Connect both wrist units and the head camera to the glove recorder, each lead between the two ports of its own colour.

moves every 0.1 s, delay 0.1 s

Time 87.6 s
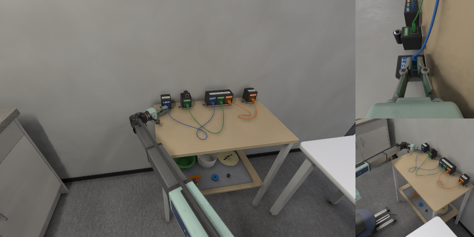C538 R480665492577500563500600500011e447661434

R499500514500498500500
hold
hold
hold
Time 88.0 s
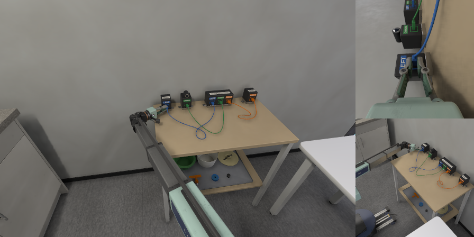C538 R479665494577500563500600500011e447661436

R500500510500495500500
R500500511500493500500
R499500511500497499500
R498500512500502499500
R498500512500502499500
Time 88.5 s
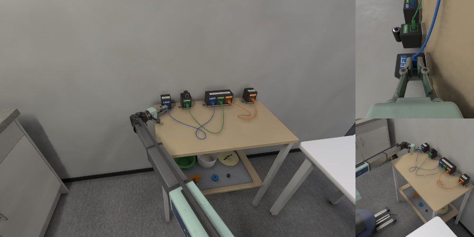C538 R479665494577500564500600500011e448661436

R499500511500498500500
R500500511500495500500
hold
hold
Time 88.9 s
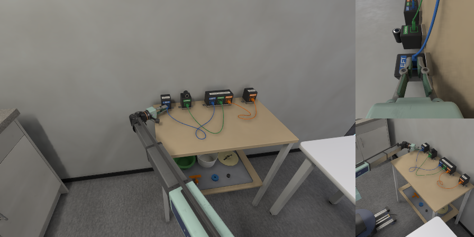C538 R479665494578500562500600500011e446661437

hold
R500500506501497500500
R500500502501498500500
R501500500
R501500499500499500500
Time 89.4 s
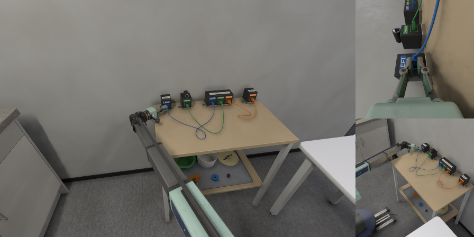C538 R479665494578500563500600500011e447661436

hold
R501500499
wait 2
R501500499500500500516
hold
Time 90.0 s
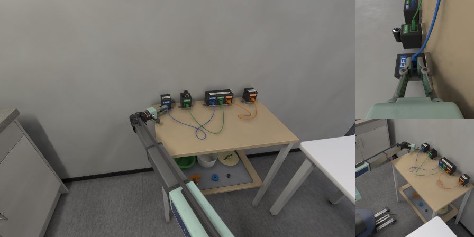C538 R480665493577500564500600500011e447661435

hold
hold
hold
hold
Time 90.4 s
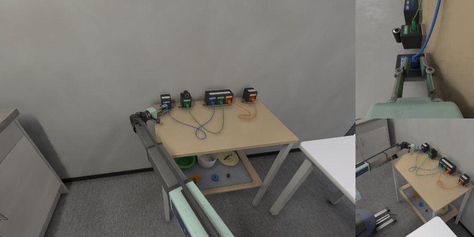C538 R480665493577500564500600500027e448661435

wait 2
R495499496
R490499492
R484496487
R482492484
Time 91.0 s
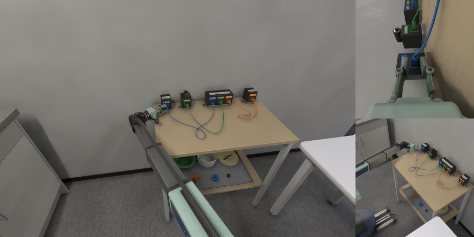C538 R478665492577500564500600500027e446661434

R483477481
R485462477
R490450472
R495447469
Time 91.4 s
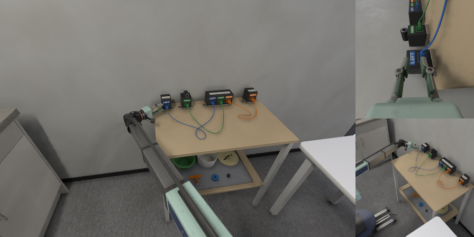C538 R472657485577500564500600500027e442655428

R498455472
R499465478
R500478487
R500487494
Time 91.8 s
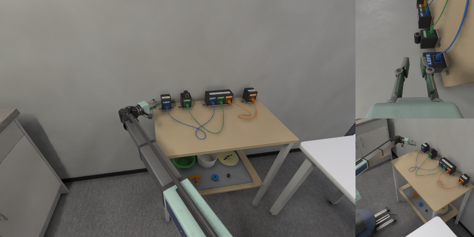C538 R472642476577500564499600500027e441641419

hold
R500498500
hold
hold
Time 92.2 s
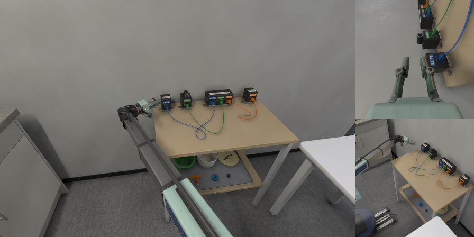C538 R472640475577500564500600500027e441639418

hold
hold
hold
hold
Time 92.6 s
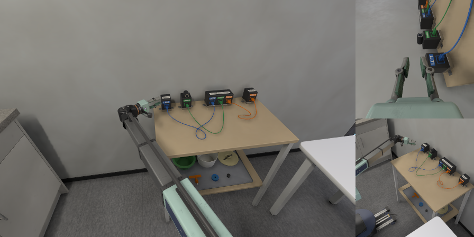C538 R472640475577500564500600500027e441639418

hold
hold
hold
hold
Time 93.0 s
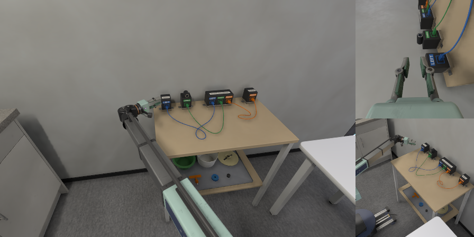C538 R472640475577500564500600500027e441639418

done
